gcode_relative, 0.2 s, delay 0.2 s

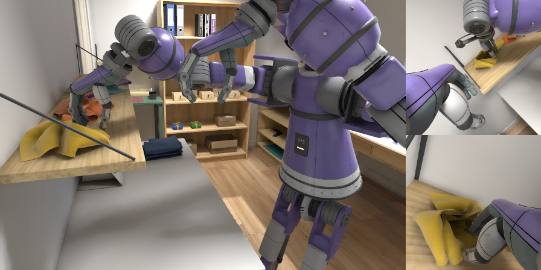R 657 -140 1257, 3 -3 -100, 75 -66 4, 35, tips 15 21 124, 21 72 126, 4 72 125, -12 72 121. L 501 92 1348, 7 -4 -100, -86 51 -9, 40, tips 15 -19 124, 21 -74 125, 4 -74 125, -13 -75 121. Base. Camera 822 524 1460, -55 -76 -33, -81 58 2

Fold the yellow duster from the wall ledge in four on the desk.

T1 G91 G1 X-0.1 Y-0.3 Z-0.9 A0.0 B0.0 C0.0 S35.5
T2 G91 G1 X0.0 Y0.0 Z0.0 A0.0 B0.0 C0.0 S40.3
